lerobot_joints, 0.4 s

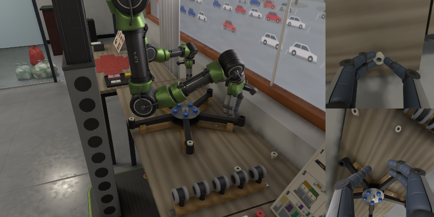R joints 20 -4 125 30 -93 138, 448 -299 222, 0 0 -100, -86 -51 0, 36, tips 0 -27 146, 12 26 147, -12 26 146. L joints 18 19 69 -36 -67 -115, 573 441 59, 0 0 -100, 27 96 0, 16, tips 0 17 145, 12 -17 146, -12 -15 147. Torso joints 658. Base. Camera -85 -1026 740, 26 83 -50, 95 -32 -3
{"right_j1.pos": 20.5, "right_j2.pos": -3.8, "right_j3.pos": 124.7, "right_j4.pos": 30.0, "right_j5.pos": -92.6, "right_j6.pos": 138.2, "right_grip.pos": 28, "right_thumb_x.pos": 0.0, "right_thumb_y.pos": -27.2, "right_thumb_z.pos": 145.5, "right_index_x.pos": 11.5, "right_index_y.pos": 25.8, "right_index_z.pos": 146.6, "right_middle_x.pos": -11.5, "right_middle_y.pos": 25.7, "right_middle_z.pos": 146.5, "left_j1.pos": 17.8, "left_j2.pos": 18.8, "left_j3.pos": 68.5, "left_j4.pos": -35.7, "left_j5.pos": -67.1, "left_j6.pos": -115.0, "left_grip.pos": 13, "left_thumb_x.pos": 0.0, "left_thumb_y.pos": 17.0, "left_thumb_z.pos": 145.1, "left_index_x.pos": 11.5, "left_index_y.pos": -16.8, "left_index_z.pos": 146.4, "left_middle_x.pos": -11.5, "left_middle_y.pos": -15.1, "left_middle_z.pos": 146.7, "t1.pos": 657.8, "forward.pos": 0.0, "left.pos": 0.0, "turn_left.pos": 0.0}

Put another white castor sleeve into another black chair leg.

{"right_j1.pos": 20.5, "right_j2.pos": -3.8, "right_j3.pos": 124.7, "right_j4.pos": 30.0, "right_j5.pos": -92.6, "right_j6.pos": 138.2, "right_grip.pos": 28, "right_thumb_x.pos": 0.0, "right_thumb_y.pos": -27.5, "right_thumb_z.pos": 145.5, "right_index_x.pos": 11.5, "right_index_y.pos": 25.9, "right_index_z.pos": 146.5, "right_middle_x.pos": -11.5, "right_middle_y.pos": 25.8, "right_middle_z.pos": 146.4, "left_j1.pos": 17.8, "left_j2.pos": 18.5, "left_j3.pos": 71.3, "left_j4.pos": -35.0, "left_j5.pos": -69.2, "left_j6.pos": -116.7, "left_grip.pos": 1, "left_thumb_x.pos": 0.0, "left_thumb_y.pos": 9.0, "left_thumb_z.pos": 142.1, "left_index_x.pos": 11.5, "left_index_y.pos": -11.0, "left_index_z.pos": 144.0, "left_middle_x.pos": -11.5, "left_middle_y.pos": -8.4, "left_middle_z.pos": 144.7, "t1.pos": 657.8, "forward.pos": 0.0, "left.pos": 0.0, "turn_left.pos": 0.0}
